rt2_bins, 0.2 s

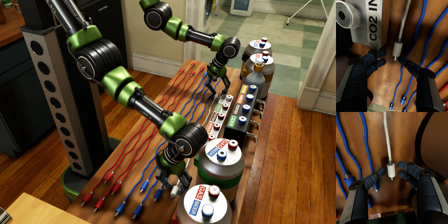R 579 -337 25, 14 0 -99, 99 4 14, 25, tips 0 -22 146, 12 21 147, -12 21 147. L 566 245 28, 20 1 -98, -98 -6 -20, 25, tips 0 22 145, 12 -20 146, -12 -20 146. Base. Camera 760 -804 747, -31 71 -63, 92 40 0

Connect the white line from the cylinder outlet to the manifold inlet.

0 128 128 125 128 128 128 203 128 128 128 128 128 128 128 128 128 129 128 124 128 128 128 204 128 128 128 128 128 128 128 128 128 128 128 128
